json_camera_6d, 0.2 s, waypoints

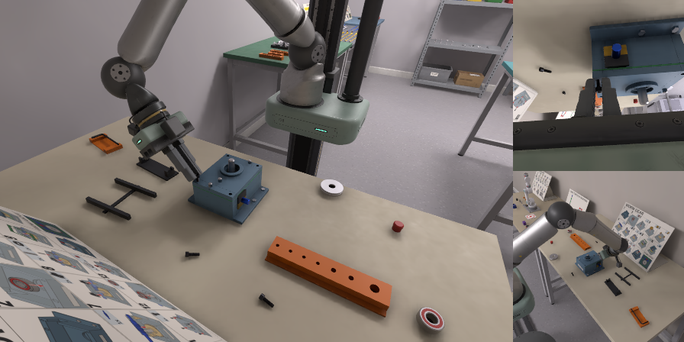R -134 4 560, 54 81 21, 47 -50 73, 9. Base. Camera 421, 4 -81 -59
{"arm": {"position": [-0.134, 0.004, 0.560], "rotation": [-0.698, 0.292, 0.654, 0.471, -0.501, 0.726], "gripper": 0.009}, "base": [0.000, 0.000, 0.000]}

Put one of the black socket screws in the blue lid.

{"arm": {"position": [-0.134, 0.004, 0.560], "rotation": [-0.698, 0.292, 0.654, 0.471, -0.501, 0.726], "gripper": 0.024}, "base": [0.000, 0.000, 0.000]}
